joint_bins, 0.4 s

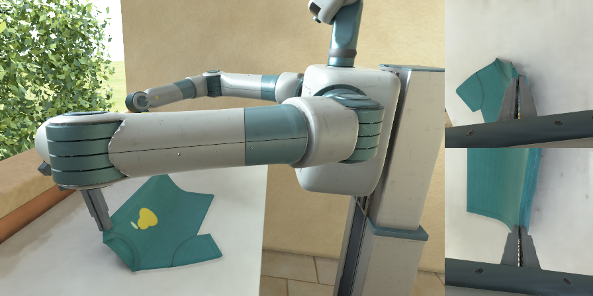R joints 89 33 -98 85 -77 92 -38, 607 -201 898, -29 0 -96, 96 0 -29, 3. L joints 89 31 -99 85 104 -91 -38, 608 189 898, -29 0 -96, 96 -1 -29, 4. Torso joints 694. Base. Camera 215 797 1339, 15 -94 -32, -99 -17 3

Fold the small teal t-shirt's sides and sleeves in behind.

123 120 128 106 133 134 115 7 123 119 127 105 132 121 115 7 128 128 128 128
